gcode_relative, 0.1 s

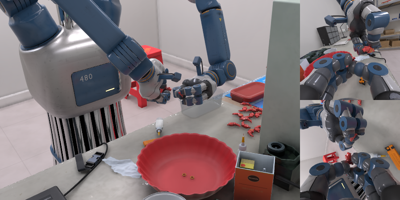R 484 55 153, -30 66 -69, 34 -60 -72, 0, tips 0 -12 106, 16 11 113, -15 5 109. L 527 103 129, 22 -98 0, -97 -22 -13, 0, tips 0 9 107, 16 -5 110, -15 -5 110. Camera 1147 -444 519, -74 51 -43, 59 80 -7

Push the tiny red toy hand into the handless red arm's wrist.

T1 M100 (thumb) 0.0 -1.2 1.4
T1 M100 (index) -1.1 -1.0 0.0
T2 G91 G1 X-3.3 Y-3.2 Z1.5 A0.0 B0.0 C0.0 S0.4
